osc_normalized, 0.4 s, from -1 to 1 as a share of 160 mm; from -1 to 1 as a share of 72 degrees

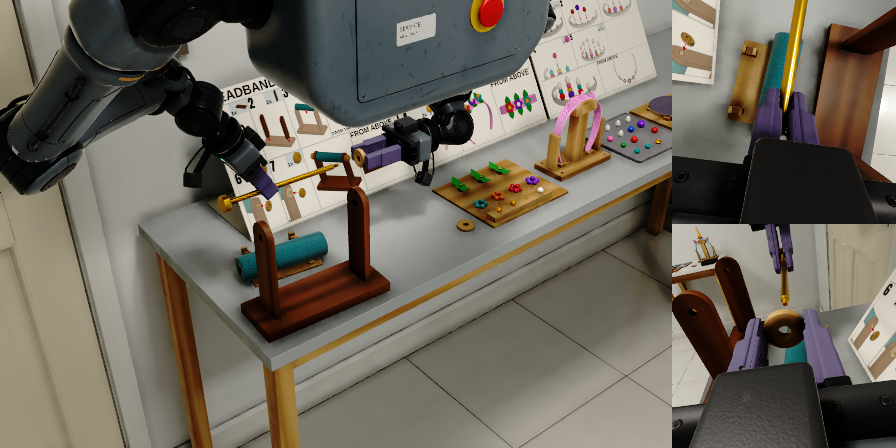R 389 -233 180, 2 100 0, 100 -2 0, 34. L 395 -27 183, -1 -50 -87, -100 2 0, 9. Base. Camera -713 546 909, 70 -45 -55, -56 -83 -3

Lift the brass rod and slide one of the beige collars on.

[0.007, 0.213, 0.006, 0.000, 0.000, 0.000, 0.97, 0.000, 0.000, 0.000, 0.000, 0.000, 0.000, 1.00, 0.000, 0.000, 0.000]
